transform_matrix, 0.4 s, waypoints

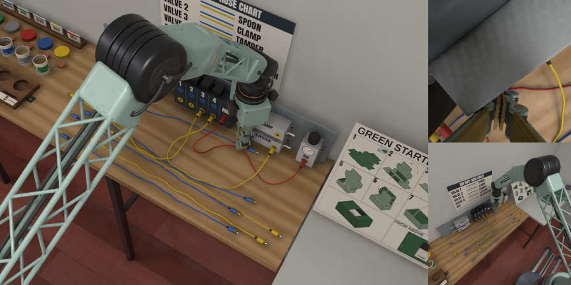R 875 -263 879, -1 0 -100, -76 -64 1, 0. Base. Camera 33 -484 2098, 54 20 -82, 42 -91 5
matrix: 0.645 -0.764 -0.011 0.875 -0.764 -0.645 0.005 -0.263 -0.011 0.006 -1.000 0.879; gripper: 0.000
base: 0.000 0.000 0.000

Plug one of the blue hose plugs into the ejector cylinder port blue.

matrix: 0.648 -0.761 0.000 0.876 -0.761 -0.648 -0.003 -0.262 0.003 0.002 -1.000 0.872
